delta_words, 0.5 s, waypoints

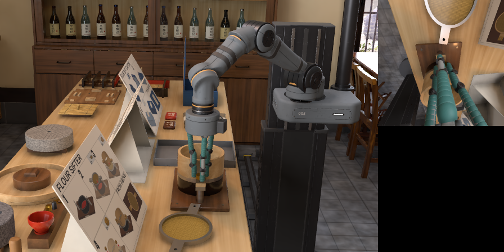R 50 663 1486, 0 100 0, -78 0 -63, 27. Base. Camera 772, 1 32 95, 100 -2 0

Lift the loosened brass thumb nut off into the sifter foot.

R up 2 ccw 63 close 8
